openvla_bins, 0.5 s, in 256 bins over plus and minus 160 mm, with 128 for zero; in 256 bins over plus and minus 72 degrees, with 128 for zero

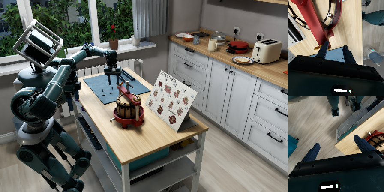R -365 32 1254, 0 87 49, 0 -49 87, 110. L -214 -90 1693, 1 87 49, -100 0 2, 46. Base. Camera 1000, -1 -87 -49

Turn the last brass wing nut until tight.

128 128 128 128 128 128 255 141 115 152 128 128 128 106 128 128 128
